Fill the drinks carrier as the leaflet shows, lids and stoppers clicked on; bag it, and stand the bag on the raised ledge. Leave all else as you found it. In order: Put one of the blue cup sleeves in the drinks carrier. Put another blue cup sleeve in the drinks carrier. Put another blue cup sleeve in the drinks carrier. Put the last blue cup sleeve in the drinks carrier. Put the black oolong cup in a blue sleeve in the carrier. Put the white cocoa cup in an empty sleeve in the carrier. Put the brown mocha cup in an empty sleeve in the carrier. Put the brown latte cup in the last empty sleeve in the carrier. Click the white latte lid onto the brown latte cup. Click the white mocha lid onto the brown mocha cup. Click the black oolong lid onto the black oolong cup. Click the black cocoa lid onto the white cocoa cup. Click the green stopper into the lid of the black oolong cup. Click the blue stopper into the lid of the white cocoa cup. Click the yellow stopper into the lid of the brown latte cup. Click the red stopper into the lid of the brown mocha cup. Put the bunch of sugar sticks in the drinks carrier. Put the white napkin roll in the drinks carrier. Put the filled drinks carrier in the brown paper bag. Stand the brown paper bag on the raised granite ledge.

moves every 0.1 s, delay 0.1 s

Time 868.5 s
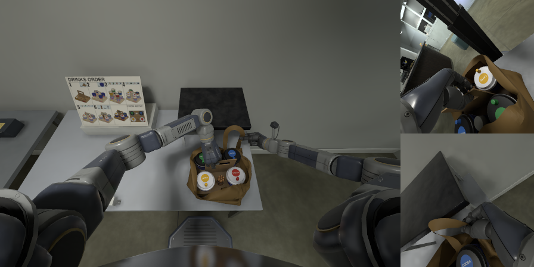C556 R557676362413543522544551574000t517543625i524551626m506547625r490543556l478542551e611589277 L513669324521598503486500599000t516461624i528449625m505447626r490457556l478458551e444603304 E500556

R499492499e501493504
R499492498e501493505
R499493498e501493503
R499492499e501494503
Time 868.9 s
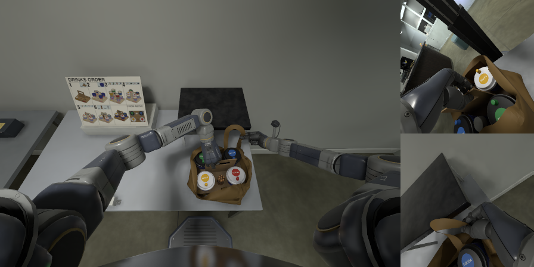C556 R558674362413543522544551574000t517543625i524551626m506547625r490543556l478542551e612586278 L513669324521598503486500599000t516460624i528449625m505447626r490457556l478458551e444603304 E500556

R499492499e502493502
R499492499e502494502 Li492516492m499518489
R499491499e502493503
R499491499e501493504 Li493519491m499519489
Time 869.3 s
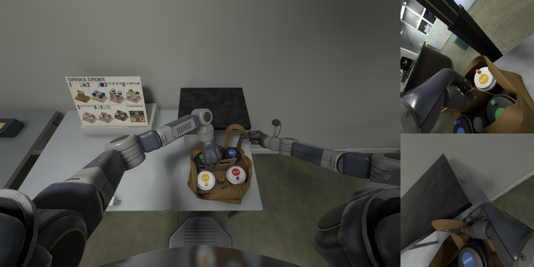C556 R558671362413544522544550574000t517543625i524551626m506547625r490543556l478542551e613584278 L513669324521598503486500599000t515460624i525448625m506447626r490457556l478458551e444603304 E500556

R499492499e501493503 Li497522489
R499492499e501493503
R499491498e502493501 Li495520490
R499491498e502493501
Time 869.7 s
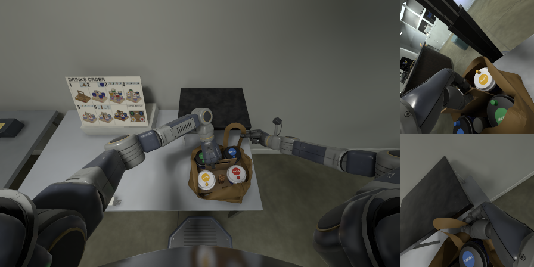C556 R558669362413544522544550575000t517544625i524551626m506547625r490543556l478542551e614581279 L513668324521598503486500599000t515460624i524448625m506447625r490457556l478458551e444603304 E500556

R499491499e501493503
R500501499e498502502 L499498499500500500500
hold
hold
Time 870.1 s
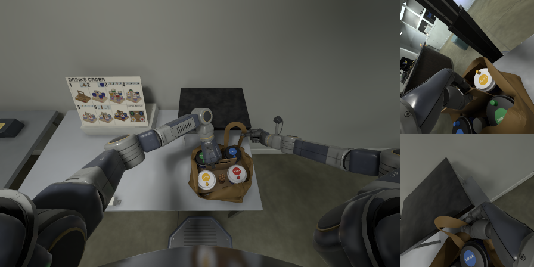C556 R557668362412543522543550575000t517543625i524551626m506547625r490543556l478542551e614581279 L513668324521598503487500599000t515460624i522448626m506447626r490457556l478458551e444603305 E500556

R499499498
hold
hold
hold
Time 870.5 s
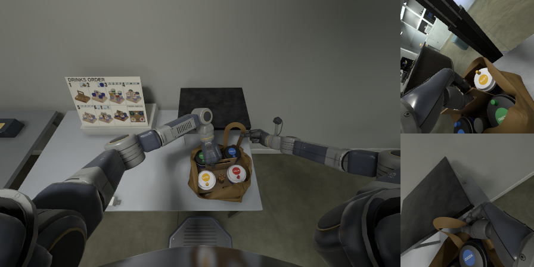C556 R557668362412543522543551575000t517543625i524551626m506547625r490543556l478542551e614581278 L513668324521598503487500599000t515460624i522448626m506447626r490457556l478458551e444603304 E500556

hold
hold
R504506499
R509514499
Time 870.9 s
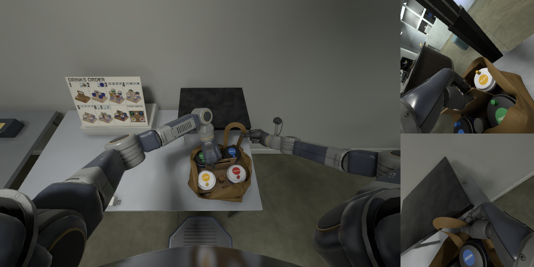C556 R557669362413543522543551575000t517543625i524551626m506547625r490543556l478542551e614581278 L513668324521598503486500599000t515460624i522448626m506447626r490457556l478458551e444603304 E500556

R510517499
R510516499501502499500
R511515499501505496500
R511515498501507493500 Lt505464480i496521490
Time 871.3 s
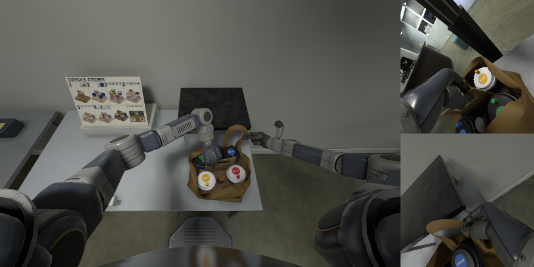C556 R562676363413543523544550574000t517543625i524551626m506547625r490543556l478542551e612587277 L513669324521598503486500599000t515460624i522448626m506448626r490457556l478458551e444603304 E500556

R510514497502510491500 L498496498
R509513497502513489500
R509512497502513488500
R509511497502512489500
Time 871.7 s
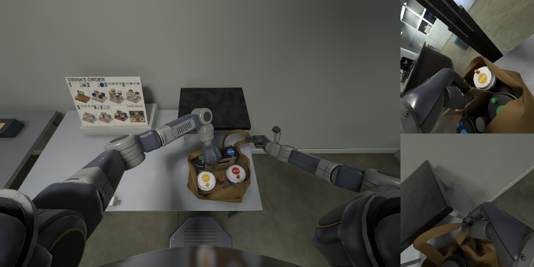C556 R568683363424554536561542567000t517543625i524551625m506545624r490543556l478542551e611595270 L513669324521598503486500599000t516460624i523448626m506448626r490457556l478458551e444603304 E500556

R505506498501508494500
hold
hold
Lt504464480i495520490
